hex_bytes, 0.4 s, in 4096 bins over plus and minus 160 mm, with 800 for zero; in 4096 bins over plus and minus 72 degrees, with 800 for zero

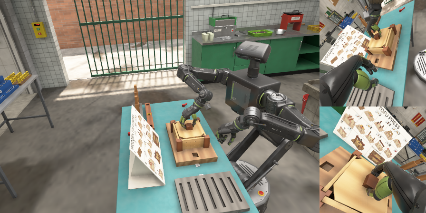R 137 774 1097, 0 100 -2, -99 0 -13, 35, tips 14 22 124, 23 72 125, 6 72 125, -11 43 56, -22 42 51. L 294 707 850, 1 100 0, 79 -1 -62, 19, tips 15 -30 125, 24 -64 126, 6 -64 125, -10 -41 66, -22 -39 59. Base. Camera 903, -3 49 87, 100 6 0

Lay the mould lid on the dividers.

7F68098CA800800800CAF7F27D081780A80F80D80381E811800800800800800800800800800800800800CC8800800800800800800800800800800800800800800800800800800
